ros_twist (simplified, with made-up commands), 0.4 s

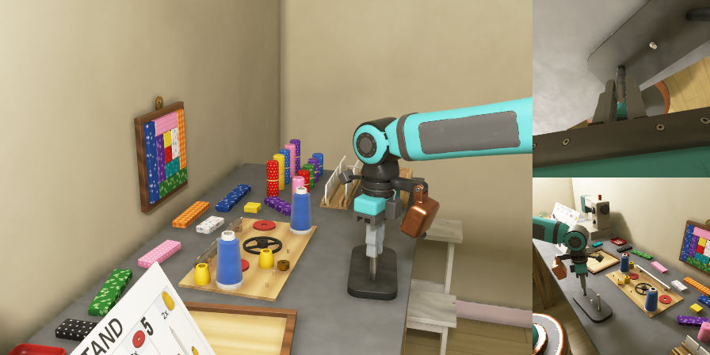R 436 -98 88, 0 0 -100, -5 -100 0, 13. Base. Camera 30 867 572, 54 -78 -31, -82 -57 0

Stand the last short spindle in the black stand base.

twist: {linear: {x: 0.000, y: 0.001, z: 0.000}, angular: {x: 0.00, y: 0.00, z: 0.03}}
gripper: {position: 0.023}
cmd_vel: {linear: {x: 0.000, y: 0.000}, angular: {z: 0.000}}
